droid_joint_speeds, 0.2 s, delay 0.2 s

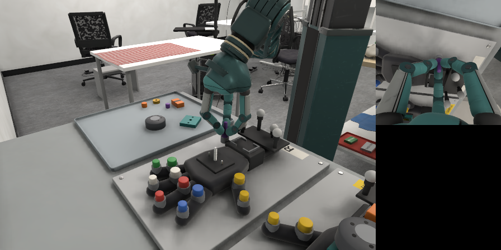R joints -82 9 110 -33 -94 -133, 193 358 67, 0 0 -100, -91 -41 0, 7, tips 0 -11 151, 12 7 152, -9 5 152. Torso joints 717. Base. Camera 211 845 332, 12 -88 -47, -99 -12 -3

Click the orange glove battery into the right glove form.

[0.31, -0.14, 0.63, 0.02, -0.34, -0.36, 0.74, 0.000, -0.015, 0.001, 0.014, 0.007, 0.001, -0.014, 0.008, 0.001, 0.000, 0.000, 0.000, 0.00]
